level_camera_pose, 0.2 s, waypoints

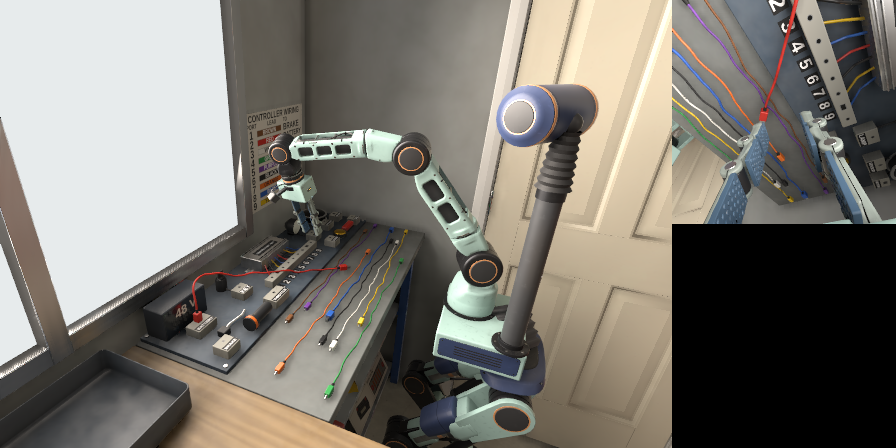R -65 503 1113, 26 94 23, -80 8 59, 40. Base. Camera 678, 1 40 91, 100 -3 0
R484626528526594523420508559040 B500500500

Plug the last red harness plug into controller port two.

R491637536539581543422505563040
